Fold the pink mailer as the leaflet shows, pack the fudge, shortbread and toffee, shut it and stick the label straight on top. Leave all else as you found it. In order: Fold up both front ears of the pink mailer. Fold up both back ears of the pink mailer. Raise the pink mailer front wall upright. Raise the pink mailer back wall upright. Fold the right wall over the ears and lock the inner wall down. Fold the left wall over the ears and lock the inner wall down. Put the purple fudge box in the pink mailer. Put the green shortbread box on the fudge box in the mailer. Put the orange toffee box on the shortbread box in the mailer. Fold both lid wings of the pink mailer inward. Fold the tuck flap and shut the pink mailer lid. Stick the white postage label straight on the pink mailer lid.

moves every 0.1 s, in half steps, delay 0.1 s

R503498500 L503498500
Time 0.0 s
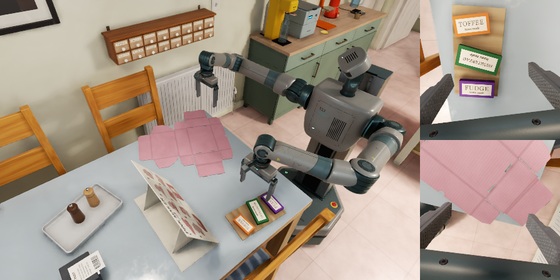C545 R501729567500600500432500573128e548699627 L552737416500600500432500573128e634680392

R503494500 L503494500
R503486500e498486499 L503486500e495490503
R503472500e498472499 L503474500e496478502
R503458500e498458499 L504460501e496464502
R504446501e498448499 L504448501e496454505
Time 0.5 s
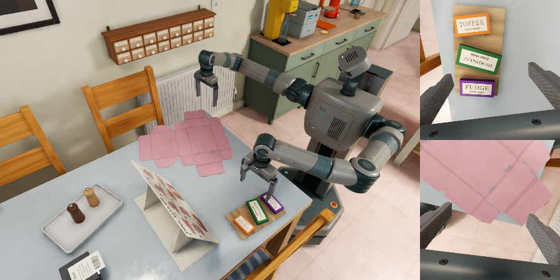C545 R501727567500600500432500573128e548695627 L552734416500600500432500573128e634677392

R504436501e497440498 L504438501e495446506
R503436500e497438498 L503436500e495444506
R503440500e498440499 L503440500e495448506
R503444500e498444499 L503444500e495450503
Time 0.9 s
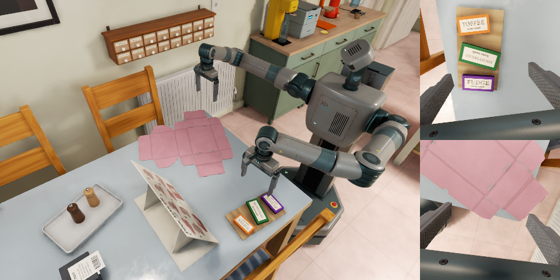C545 R501717567500600500432500573128e548686627 L552724416500600500432500573128e634667392

R503444500e498444499 L503446500e495450503
R503446500e498446499 L503448500e495450503
R504450501e498448499 L503450500e495452503
R504448501e498448499 L503448500e495452503
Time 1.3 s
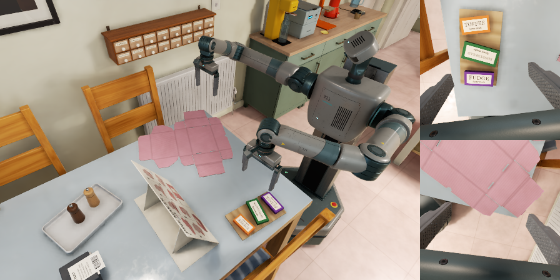C545 R501708567500600500432500573128e548677627 L552715416500600500432500573128e634658392

R504448501e498448499 L504448501e495452503
R503446500e498446499 L504446501e495452503
R503448500e498446499 L504448501e495452503
R503444500e498444499 L503446500e495450503
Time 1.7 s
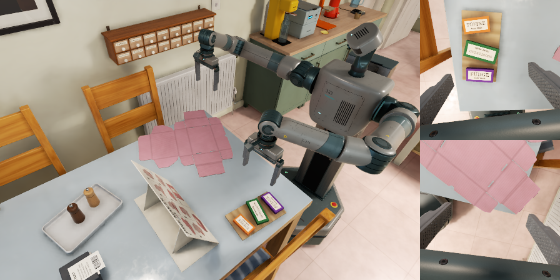C545 R501699567500600500432500573128e548668627 L552707416500600500432500573128e634650392

R503446500e498444499 L503448500e495450503
R503446500e498444499 L503446500e495450503
R504446501e498444499 L503446500e495450503
R504444501e498444499 L504444501e495448503
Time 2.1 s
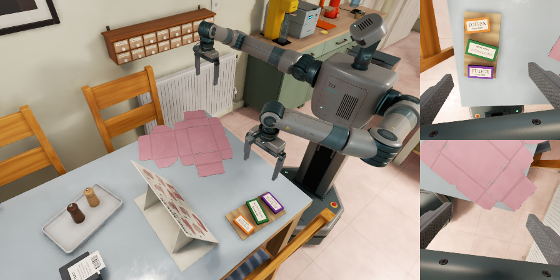C545 R501691567500600500432500573128e548659627 L552698416500600500432500573128e634641392

R504444501e498444499 L504446501e495450503
R503452500e500448500 L504452501e496452502
R503464500e500456500 L503464500e496462502
R503478500
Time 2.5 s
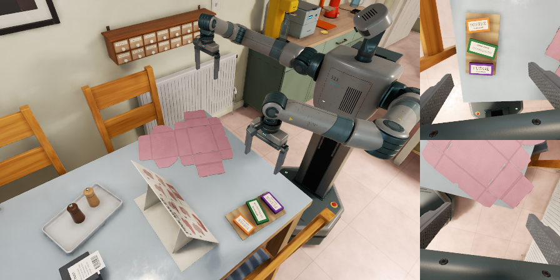C545 R501682567500600500432500573128e548651627 L552689416500600500432500573128e634632392

hold
L503496500
hold
hold
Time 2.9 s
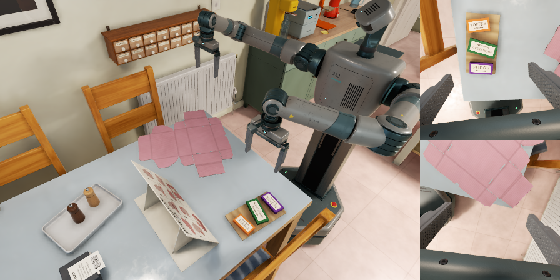C545 R501681567500600500432500573128e548650627 L552688416500600500432500573128e634631392

hold
hold
B500499499
B502493492
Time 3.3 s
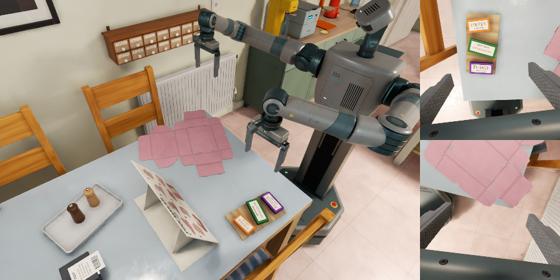C545 R501680567500600500432500573128e548650628 L552688416500600500432500573128e633631392

B504483479
B506471466
B507460455
B509452445
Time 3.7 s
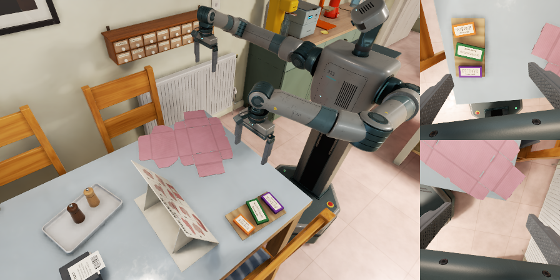C545 R497680588500600501439499579128e549650645 L535688433500600501438499579128e613631403

B510446437
B510442432
B510440430
B510441431
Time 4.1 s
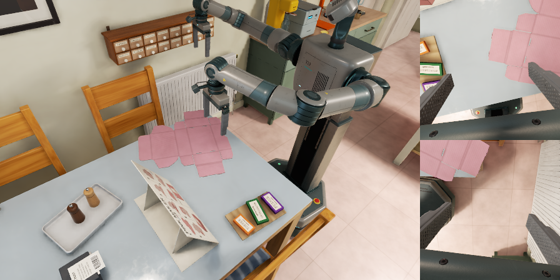C545 R494681639500600500455500589128e557650683 L501688479501600500455500589128e573631433

B510444434
B509448439
B508455447
B507464458
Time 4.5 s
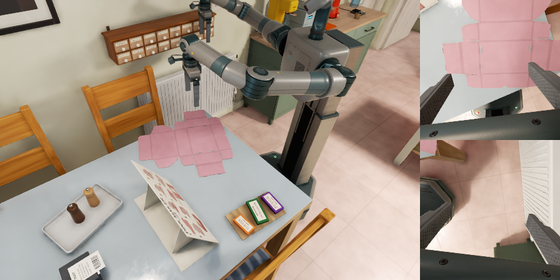C545 R500681685500600500472500596128e570650717 L479688526501600499471501596128e541631468

R506494492 B505475470
B503486482
hold
hold
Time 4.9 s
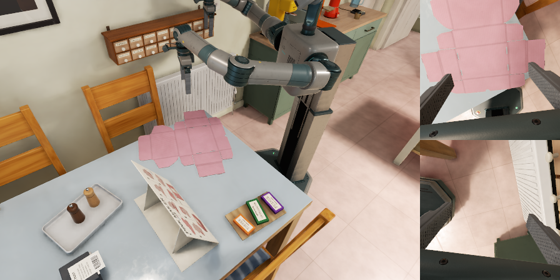C545 R505681699500600500477500597128e576649727 L474688543500600499477501597128e532631480

hold
hold
hold
hold
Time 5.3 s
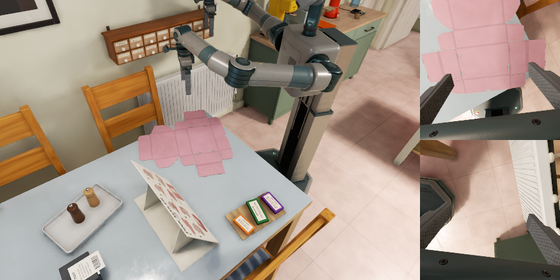C545 R505680698500600500477500597128e576650727 L474688542500600500477500597128e532631480

hold
hold
hold
hold
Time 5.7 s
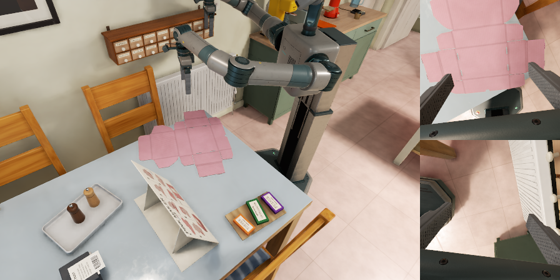C545 R505680698500600500477500597128e576650727 L474688542500600500477500597128e532631480

hold
hold
L529530477500500500486
L552560454500500500472
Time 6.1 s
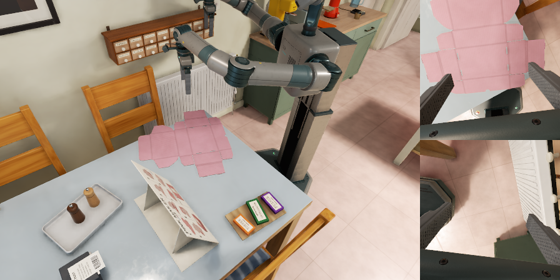C545 R504681699500600500477500597128e576650727 L475688542500600500477500597121e532632479

L572586435
L576590430500500500486
L579592433
L578594434500502500485e538554410
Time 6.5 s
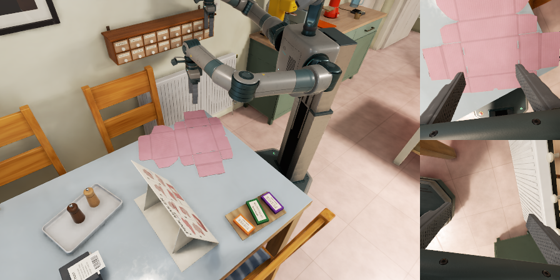C545 R505680698500600500477500597128e576650727 L487704530500600500477500597086e537641462

L578594434e541548417
L578592434501502498486
L579592433
L578592432501500498486
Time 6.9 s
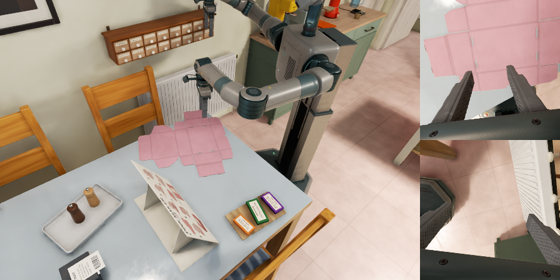C545 R505681698500600500477500597128e576650727 L499720520500600500478500598057e545649447

L577594433
L577592433500500500486
L578592434
L578592434500502500486
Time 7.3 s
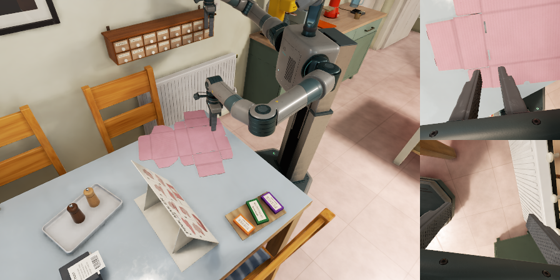C545 R505680698500600500477500597128e576650727 L512736508499600500478500598029e555659435

L578594434e565544442
L577594433500500500485e567542446
L577592433e568542450
L573588438
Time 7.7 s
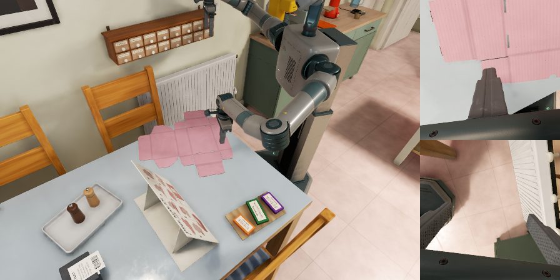C545 R505680698500600500477500597128e576650727 L525752497499600500478500598000e567667425

L553560456500502500500
hold
L509508492
hold
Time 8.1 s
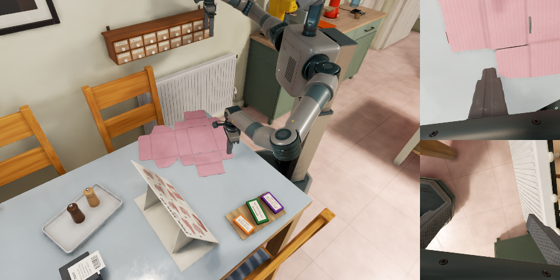C545 R505680698500600500477500597128e576650727 L531760492499600500479500598000e573671421

hold
hold
hold
hold
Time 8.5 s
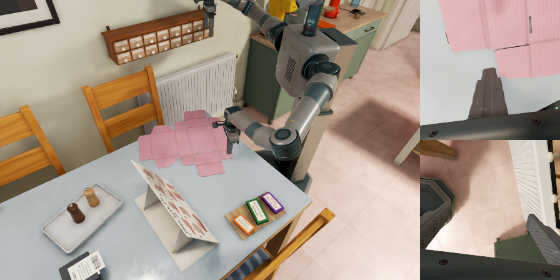C545 R505680698500600500477500597128e576650727 L531760492500600500479500598000e573671421

L504496498
hold
hold
hold
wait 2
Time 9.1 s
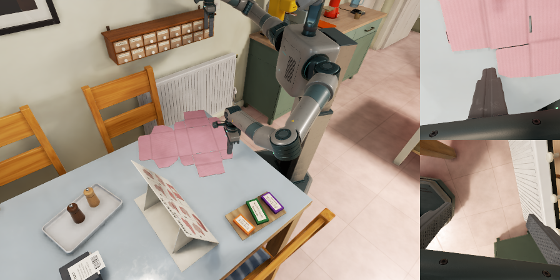C545 R505680698500600500477500597128e576650727 L531760492500600500479500598000e574671421

R501502498
R498506499502498501500
R494512501503496502500
R492518501
R490524502503494502500
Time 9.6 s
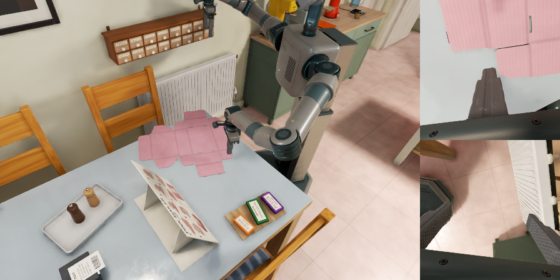C545 R503682699499600501476499597128e576650727 L531760492500600500479500598000e574671421

R488528503505494504500
R485534503505492507500
R482540503507490508500
R479546504507488508500
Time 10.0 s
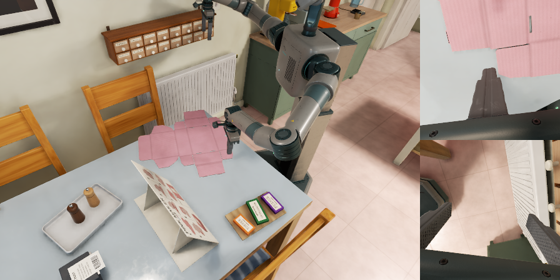C545 R500688699496600504472495596128e576652727 L531760492500600500479500598000e574671421

R478550503508484506500
R475554503509484507500
R474560500509480507500e498518499 Le498500503
R474564500510478510500
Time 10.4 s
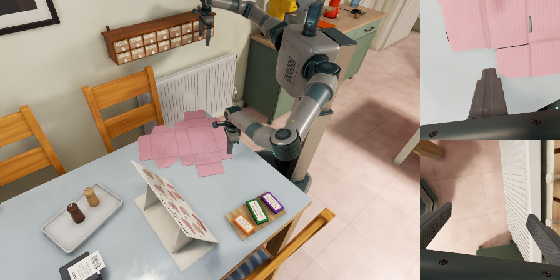C545 R496698700493599508463489592128e576654727 L531760492500600500479500598000e574671421

R471570498510476510500
R470578496511472512500e498526499 Le500500500
R468576492512470510500e497526498
R467578487513468513500e495530496
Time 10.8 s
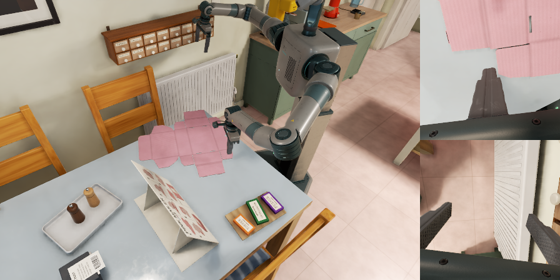C545 R491711700485598513450481585128e576659727 L531760492500600500479500598000e574670421

R461578482513466516500e495528496
R456578472512464520500e500532497
R449576462510462526500e497534495
R443572447509460530500e499542494
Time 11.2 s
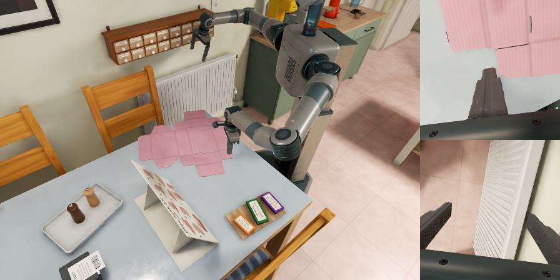C545 R483724696473595516436470571128e576664726 L531760492500600500479500598000e574670421

R440568431507456533500e496546492
R441562414508450535500e495548491
R445556399508446537500e489542488
R453550380508440537500e489542488
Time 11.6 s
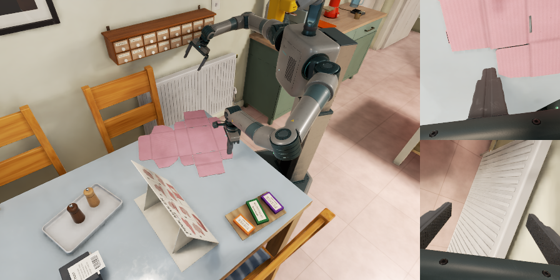C545 R472736683451587510427453550128e575671725 L531760492500600500479500598000e574670421

R463542363507436539500e490546487
R477536343504430539500e488544486
R492528324503426541500e487544484
R504510303502420545500e481540482
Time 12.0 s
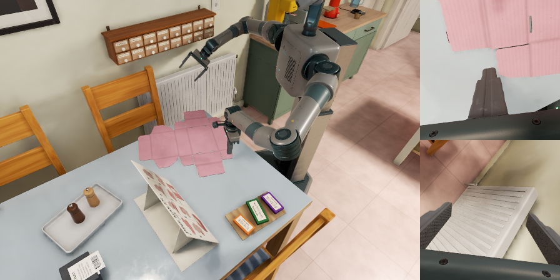C545 R467744659433574490426435518128e573678723 L531760492500600500479500598000e574671421

R507480286503412554500e475544477
R504440278506408566500e467544474
R505406276510406577500e461546469
R516382282513406587500e453538465
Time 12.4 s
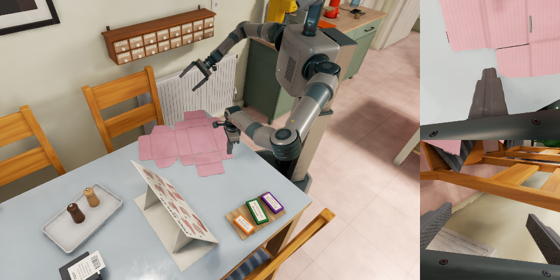C545 R467737622425549455453413482128e568686719 L532760492500600500479500598000e573671421

R539374288518406593500e448532463
R567378298519406597500e444528461
R595390307521408599500
R621408323521408599500
